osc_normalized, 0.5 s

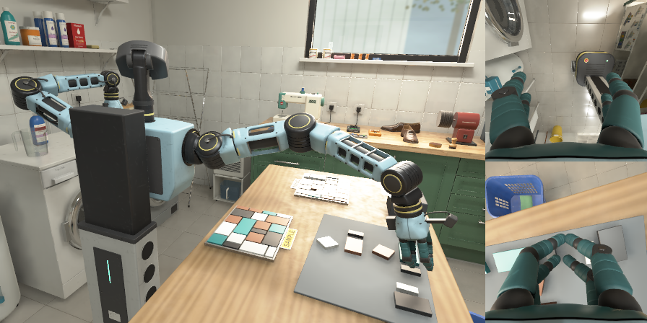R -14 -841 63, -3 -35 -93, -97 24 -6, 0, tips 19 -7 131, 19 6 131, -19 2 130, -19 -17 130. L 300 348 200, -1 1 -100, 0 -100 -1, 112, tips 19 66 131, 19 -66 131, -19 -66 131, -19 66 131. Base. Camera -748 -644 522, 89 32 -32, 35 -94 3

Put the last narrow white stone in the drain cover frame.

[-0.186, -0.120, -0.043, -0.037, 0.088, 0.194, 1.00, 0.000, 0.000, 0.000, 0.000, 0.000, 0.000, 0.000, 0.000, 0.000, 0.000, 0.000, 0.000, -0.002, 0.001, 0.000, 0.000, 0.000, 0.000, -1.00, 0.000, 0.000, 0.000, 0.000, 0.000, 0.000, 0.000, 0.000, 0.000, 0.000, 0.000, 0.000, 0.000, 0.000, 0.000]
